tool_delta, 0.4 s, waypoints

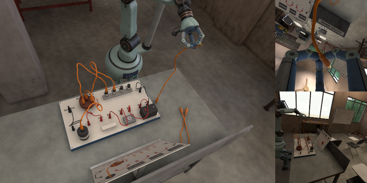R 341 565 732, 27 50 -82, 95 1 32, 9, tips 0 -12 130, 13 11 132, -8 -1 128. Base. Camera 1047, 8 79 61, 99 -10 0

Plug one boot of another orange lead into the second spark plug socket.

R541482509517514442491t500509494i483485486m512499493 B500500500
